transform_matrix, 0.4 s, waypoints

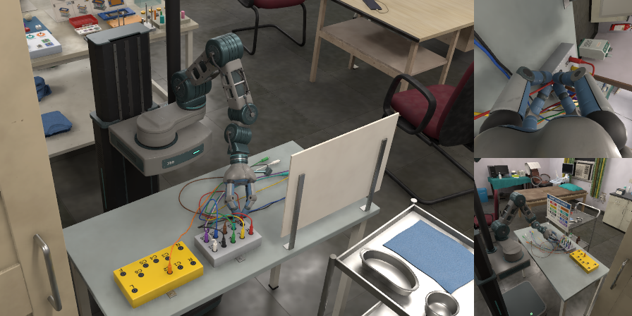R 512 28 53, 63 -43 -64, -2 -84 54, 8, tips 0 -15 157, 12 0 156, 0 13 156, -16 0 156. Base. Camera 1520 -892 1289, -60 53 -60, 63 77 5
matrix: 0.775 -0.024 0.632 0.512 0.326 -0.841 -0.433 0.028 0.542 0.541 -0.643 0.053; gripper: 0.008; thumb: 0.000 -0.015 0.157; index: 0.012 0.000 0.156; middle: 0.000 0.013 0.156; ring: -0.016 0.000 0.156
base: 0.000 0.000 0.000

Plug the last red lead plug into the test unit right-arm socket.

matrix: 0.776 -0.032 0.630 0.507 0.320 -0.840 -0.437 0.032 0.543 0.541 -0.642 0.061; gripper: 0.000; thumb: 0.000 -0.011 0.155; index: 0.009 0.000 0.154; middle: 0.000 0.010 0.155; ring: -0.010 0.000 0.154
